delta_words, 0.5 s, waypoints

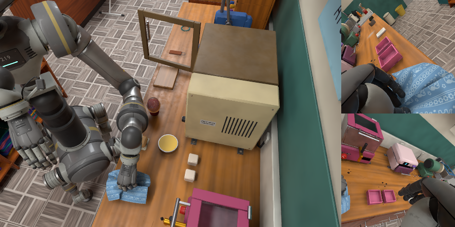R -338 528 270, 0 100 0, 52 0 -85, 81, tips 13 -10 103, 18 89 104, 3 90 105, -11 90 102, -24 88 86. L -175 814 268, 0 100 -1, 23 1 97, 11, tips 13 -26 105, 17 -54 106, 4 -45 105, -10 -39 103, -23 -40 92. Camera 1727, -1 81 58, 100 2 0

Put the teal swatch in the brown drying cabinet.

R right 0 tipaway 0 L down 5 away 2 tipright 1 close 11t500489500i500501500m500507500r500500500l500500500
